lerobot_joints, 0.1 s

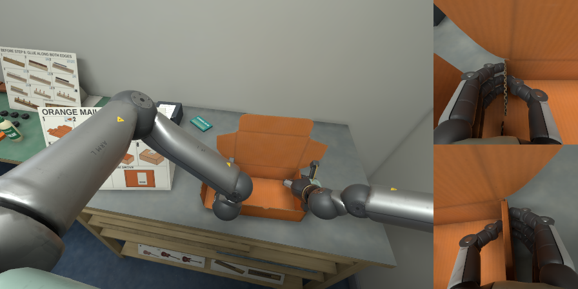R joints 78 44 -118 108 -15 -50 -148, 602 -159 37, 71 11 -69, 8 -99 -7, 9, tips 0 -11 142, 23 14 146, 0 15 146, -23 17 146. L joints 83 9 -126 101 -68 -70 -77, 581 74 47, 84 9 -54, 6 -100 -6, 0, tips 0 7 144, 23 -9 146, 0 -8 146, -23 -6 147. Torso joints 808. Base. Camera 124 18 685, 67 16 -73, 24 -97 0
{"right_j1.pos": 78.4, "right_j2.pos": 43.7, "right_j3.pos": -118.0, "right_j4.pos": 108.5, "right_j5.pos": -15.1, "right_j6.pos": -50.0, "right_j7.pos": -147.5, "right_grip.pos": 7, "right_thumb_x.pos": 0.0, "right_thumb_y.pos": -11.0, "right_thumb_z.pos": 142.2, "right_index_x.pos": 23.0, "right_index_y.pos": 13.8, "right_index_z.pos": 145.7, "right_middle_x.pos": 0.0, "right_middle_y.pos": 15.3, "right_middle_z.pos": 145.9, "right_ring_x.pos": -23.0, "right_ring_y.pos": 16.7, "right_ring_z.pos": 145.7, "left_j1.pos": 83.1, "left_j2.pos": 8.6, "left_j3.pos": -126.3, "left_j4.pos": 100.6, "left_j5.pos": -68.4, "left_j6.pos": -69.7, "left_j7.pos": -77.4, "left_grip.pos": 0, "left_thumb_x.pos": 0.0, "left_thumb_y.pos": 6.9, "left_thumb_z.pos": 143.6, "left_index_x.pos": 23.0, "left_index_y.pos": -9.5, "left_index_z.pos": 146.2, "left_middle_x.pos": 0.0, "left_middle_y.pos": -7.6, "left_middle_z.pos": 146.3, "left_ring_x.pos": -23.0, "left_ring_y.pos": -5.9, "left_ring_z.pos": 146.6, "t1.pos": 807.7, "forward.pos": 0.0, "left.pos": 0.0, "turn_left.pos": 0.0}

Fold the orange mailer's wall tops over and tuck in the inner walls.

{"right_j1.pos": 77.6, "right_j2.pos": 43.3, "right_j3.pos": -117.6, "right_j4.pos": 108.1, "right_j5.pos": -15.7, "right_j6.pos": -50.9, "right_j7.pos": -147.4, "right_grip.pos": 0, "right_thumb_x.pos": 0.0, "right_thumb_y.pos": -2.5, "right_thumb_z.pos": 138.8, "right_index_x.pos": 23.0, "right_index_y.pos": 8.3, "right_index_z.pos": 143.9, "right_middle_x.pos": 0.0, "right_middle_y.pos": 9.5, "right_middle_z.pos": 144.0, "right_ring_x.pos": -23.0, "right_ring_y.pos": 9.8, "right_ring_z.pos": 143.8, "left_j1.pos": 82.8, "left_j2.pos": 7.6, "left_j3.pos": -128.4, "left_j4.pos": 99.2, "left_j5.pos": -65.4, "left_j6.pos": -69.1, "left_j7.pos": -78.9, "left_grip.pos": 0, "left_thumb_x.pos": 0.0, "left_thumb_y.pos": -14.8, "left_thumb_z.pos": 130.6, "left_index_x.pos": 23.0, "left_index_y.pos": 4.8, "left_index_z.pos": 140.7, "left_middle_x.pos": 0.0, "left_middle_y.pos": 7.6, "left_middle_z.pos": 139.5, "left_ring_x.pos": -23.0, "left_ring_y.pos": 8.5, "left_ring_z.pos": 139.2, "t1.pos": 805.7, "forward.pos": 0.0, "left.pos": 0.0, "turn_left.pos": 0.0}
